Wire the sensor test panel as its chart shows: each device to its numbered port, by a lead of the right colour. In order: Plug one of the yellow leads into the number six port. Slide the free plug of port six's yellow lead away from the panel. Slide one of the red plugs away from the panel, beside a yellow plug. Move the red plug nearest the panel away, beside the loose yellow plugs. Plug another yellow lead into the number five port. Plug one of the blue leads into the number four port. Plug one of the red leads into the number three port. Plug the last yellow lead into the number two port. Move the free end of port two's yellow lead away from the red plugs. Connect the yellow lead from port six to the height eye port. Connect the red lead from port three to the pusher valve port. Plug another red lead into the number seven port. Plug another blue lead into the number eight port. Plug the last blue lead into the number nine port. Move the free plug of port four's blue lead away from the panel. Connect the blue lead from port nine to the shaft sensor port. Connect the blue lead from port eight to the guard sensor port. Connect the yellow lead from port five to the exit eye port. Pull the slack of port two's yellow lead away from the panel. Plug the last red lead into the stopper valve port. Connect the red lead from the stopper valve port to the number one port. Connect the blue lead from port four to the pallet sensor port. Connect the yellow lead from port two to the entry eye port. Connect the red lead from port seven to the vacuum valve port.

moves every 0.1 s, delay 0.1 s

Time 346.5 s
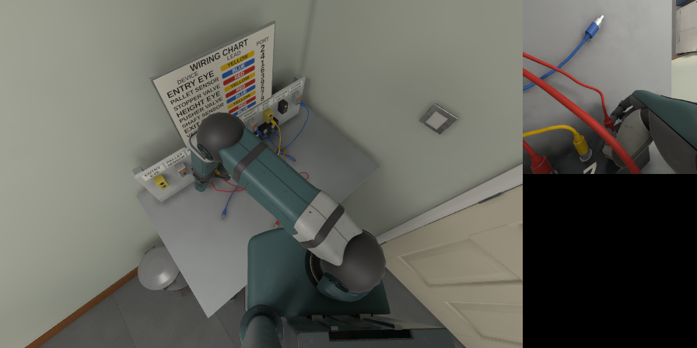C562 R442725364502566575446564445002t519534606i519557608m506544563e483592316

hold
hold
R497498503t500510495i502489494
R499498501t500499500i500499500
R499499500t500498500i500502500
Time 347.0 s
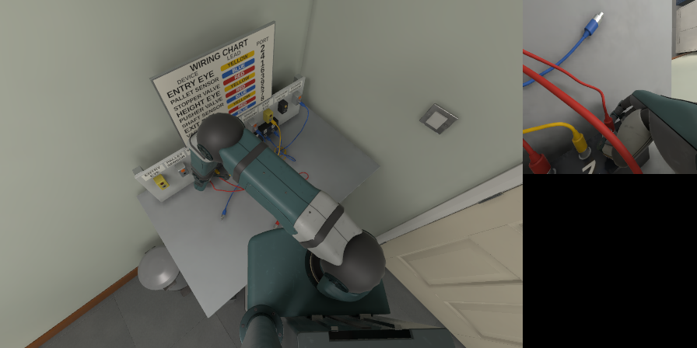C562 R442725364502566575446564445002t520534605i520558608m506545562e483592316

Rt499496500i498503500
R500500501t499493500i499508499m500499503
Rt498492501i499509499m500498507
Rt499497501i498505500m500498507
R501498497m500499507
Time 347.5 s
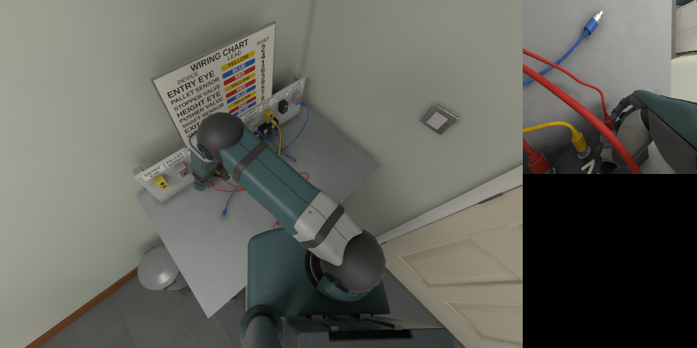C562 R442725364502566575446564445013t519527606i519566608m506544566e484591316

R503495492500499500500t499502500i499499500m500500505
R506493486500498500500
R509493480500498500500
R512493476m500500501
R516493473499500501500
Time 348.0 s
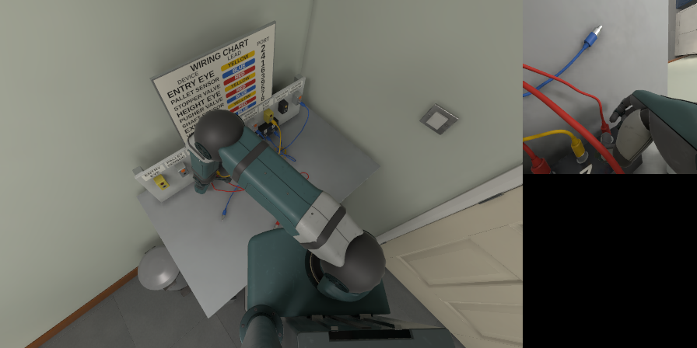C562 R444723360501566575447564444013t517527606i517567608m506543573e484587314

R517492472498504503500
R515490471497510506500
R513490472495518509500
R511492475492525512500
R509495478490530515500
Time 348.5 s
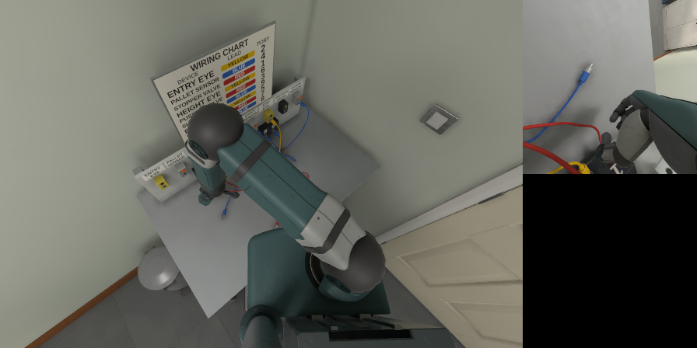C562 R452718343505570572434556450013t517527606i517567608m506543574e484578309

R508499481489532517500
R509504483488532517500
R510508485488532518500
R510511487487532518500
R511514488486532519500
